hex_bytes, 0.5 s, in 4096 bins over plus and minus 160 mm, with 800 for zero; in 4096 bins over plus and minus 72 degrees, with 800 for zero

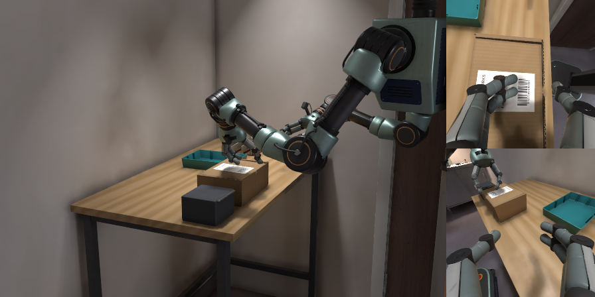R 243 405 1836, -77 41 -49, -51 5 86, 66, tips 0 -42 145, 12 40 146, -12 41 147. L 55 421 1587, 28 86 43, 89 -7 -44, 57, tips 0 61 146, 12 -13 145, -12 -12 144. Base. Camera 537, 0 24 97, 100 1 0

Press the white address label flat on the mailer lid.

7FE8058038008008007AB8008008008008008008008008007B262D88880080080081C8008447FF800800800800800800800800800
